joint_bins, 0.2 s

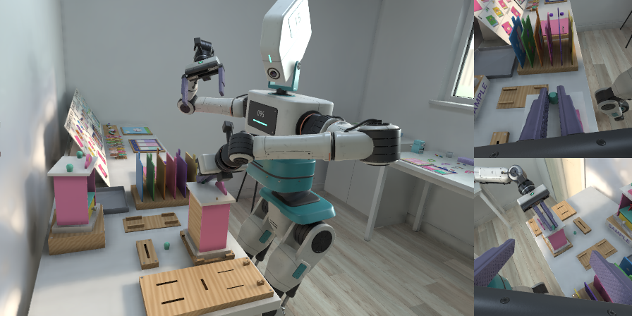R joints 81 43 -24 123 -69 93 40, 345 -81 1178, 23 73 -64, 77 -54 -35, 128. L joints 118 71 -124 113 -34 51 -71, 412 151 961, 4 -81 -59, -100 -6 1, 16. Torso joints 295. Base. Camera 738 997 1305, -44 -85 -29, -90 43 9

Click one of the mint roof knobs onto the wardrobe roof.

128 128 128 128 128 128 128 255 129 128 129 128 128 129 129 0 128 128 128 128
